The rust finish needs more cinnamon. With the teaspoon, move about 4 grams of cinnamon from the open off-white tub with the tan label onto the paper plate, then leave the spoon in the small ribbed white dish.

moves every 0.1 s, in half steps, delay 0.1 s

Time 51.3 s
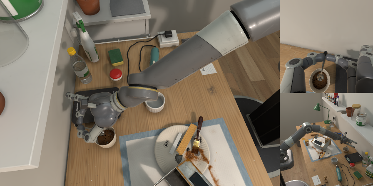C559 R440643304418554482475493597000t500485658i530612668m500508660r470613667e578552332

R498506499499500504500
R496514499499502510500
R492528498501504515500
R491536495502504520500e495538444
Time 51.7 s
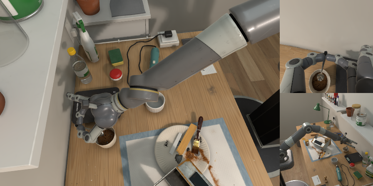C559 R439645304416551482475493597000t500485658i530612668m500508660r470613667e578554330

R492544498500502515500e491542457
R495544503499502508500e486538477
R497534501e489526488
R502526501500500500500e493516496
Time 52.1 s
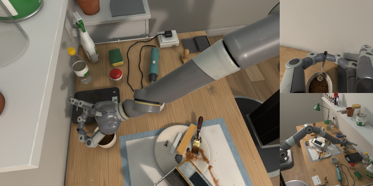C559 R437654303411543484478490597000t500485658i530612668m500508660r470613667e575562322

R503522499502500488500
R500522500502500473500
R500518500505500466500
R501518503505500464500
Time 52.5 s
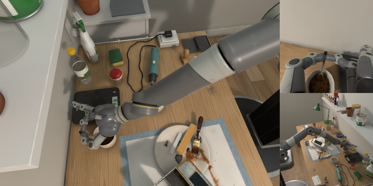C559 R437659303415551484477492597000t500485658i530612668m500508660r470613667e574564324

R504518501503500465500
R503520503502500467500
R506516502502498473500
R506512500502498482500
